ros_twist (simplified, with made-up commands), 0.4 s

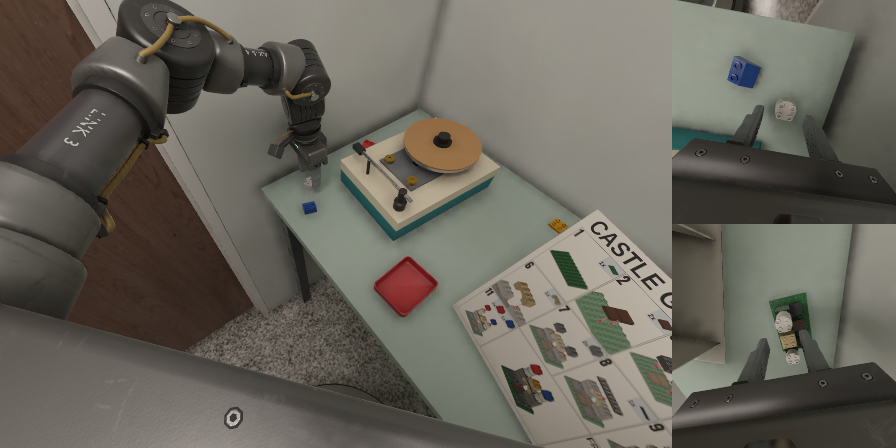R 412 -567 180, 0 0 -100, 84 -54 1, 43. L 644 207 45, 0 0 -100, 71 70 0, 55. Base. Camera 120 16 622, 56 13 -82, 23 -97 0

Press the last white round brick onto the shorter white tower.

right_twist: {linear: {x: 0.000, y: 0.000, z: 0.000}, angular: {x: 0.00, y: 0.00, z: 0.00}}
right_gripper: {position: 0.043}
left_twist: {linear: {x: 0.001, y: 0.005, z: -0.047}, angular: {x: 0.00, y: 0.00, z: -0.04}}
left_gripper: {position: 0.055}
cmd_vel: {linear: {x: 0.000, y: 0.000}, angular: {z: 0.000}}
